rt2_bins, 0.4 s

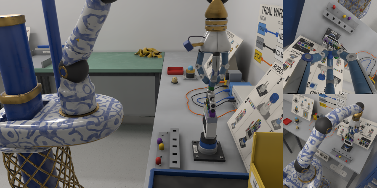R 541 -180 1065, 0 0 -100, 6 100 0, 11, tips 0 -13 146, 12 7 146, -12 7 146. Base. Camera 378 -903 1311, -7 93 -37, 100 6 -4

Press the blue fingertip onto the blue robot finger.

0 130 128 125 128 128 128 255 128 128 128 128 128 128 128 128 128 128 128 128
